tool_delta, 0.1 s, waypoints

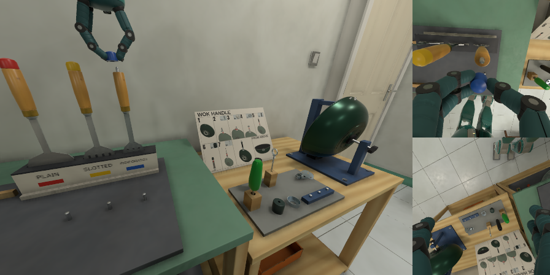R 296 -173 129, 0 100 -1, -100 0 0, 126, tips 0 -75 146, 12 74 147, -12 74 147. L -224 -74 377, 0 100 -1, 93 0 37, 14, tips 0 15 145, 12 -16 146, -12 -16 146. Base. Camera 281, 0 35 94, 100 0 0

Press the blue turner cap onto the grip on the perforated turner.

R500500500499499500500i500500500m500500500 L502499499502501500487t500487495i500510497m500510496 B500500500
